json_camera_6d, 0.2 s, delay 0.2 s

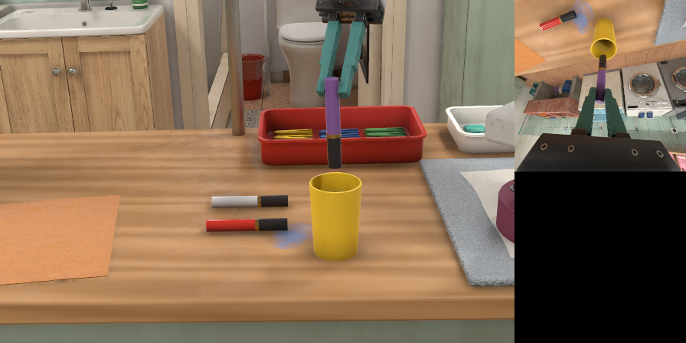R 96 -106 938, -22 94 -26, 91 10 -40, 16. Camera 490, -4 -92 -38
{"arm": {"position": [0.096, -0.106, 0.938], "rotation": [0.348, 0.323, 0.880, 0.912, 0.101, -0.398], "gripper": 0.016}}

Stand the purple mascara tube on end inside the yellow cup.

{"arm": {"position": [0.100, -0.101, 0.938], "rotation": [0.321, 0.316, 0.893, 0.923, 0.107, -0.370], "gripper": 0.000}}
